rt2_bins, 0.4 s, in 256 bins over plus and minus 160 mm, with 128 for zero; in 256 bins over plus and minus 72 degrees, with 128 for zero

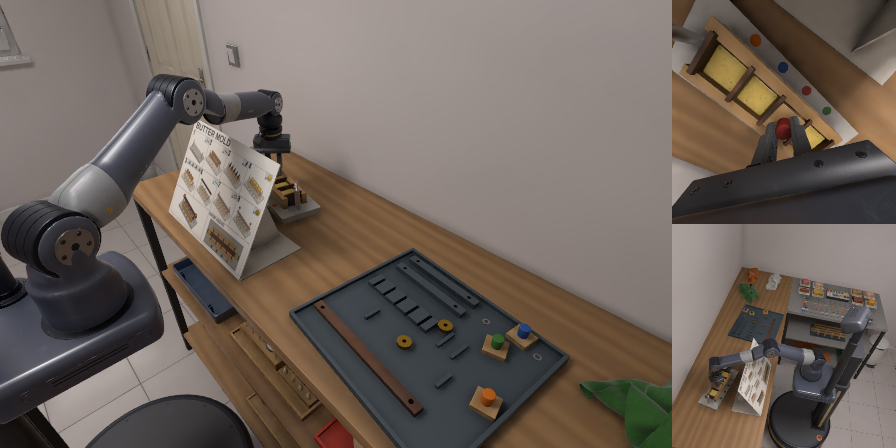R 672 242 80, 0 0 -100, -76 66 0, 20. Base. Camera 71 -731 649, 55 62 -57, 75 -67 0

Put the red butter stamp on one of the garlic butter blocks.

0 128 129 128 128 128 128 178 128 128 128
